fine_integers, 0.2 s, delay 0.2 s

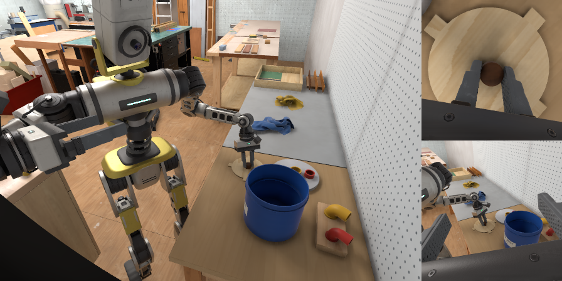R 367 -143 516, -21 97 -7, 95 22 22, 110. L 181 431 25, 33 -12 -93, -36 -93 -1, 26. Base. Camera 789 -189 732, -69 46 -56, 56 83 -1
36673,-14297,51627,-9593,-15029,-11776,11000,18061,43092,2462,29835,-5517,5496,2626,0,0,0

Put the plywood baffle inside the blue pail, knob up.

36675,-14288,51625,-9592,-15028,-11773,11000,18111,43085,4262,29840,-5524,5483,32,0,-2,-4
